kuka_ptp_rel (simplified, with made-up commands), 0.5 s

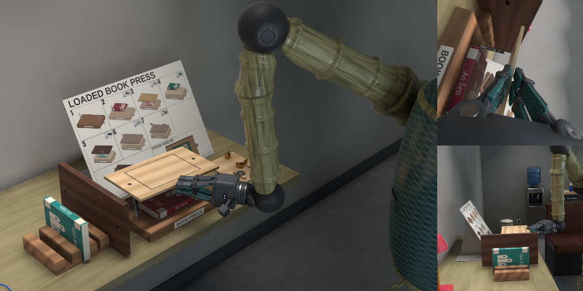R joints 123 -8 2 132 19 99 98, 705 -218 133, 98 -19 0, -1 -4 100, 8. Torso joints 615. Camera 629 1368 1139, -1 -87 -49, -100 -1 3

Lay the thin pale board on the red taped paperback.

PTP_REL {A1 -1.84, A2 -0.78, A3 -2.11, A4 0.73, A5 -1.90, A6 2.33, A7 -0.49}
GRIP(0.0)
